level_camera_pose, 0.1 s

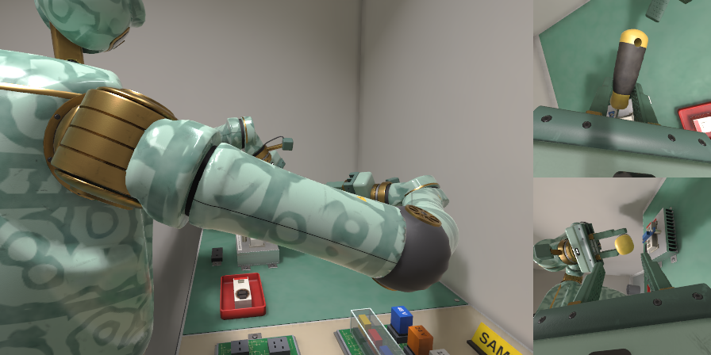R 129 196 712, -77 16 62, 38 89 24, 55. L 46 215 783, 52 84 16, -37 39 -84, 30. Base. Camera 388, -1 19 98, 100 3 0
R532549428423516562538589524055 L512554446552584516463539416030 B500500500

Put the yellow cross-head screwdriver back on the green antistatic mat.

R535548426423516562538589524055 L512556451548584524486534407020
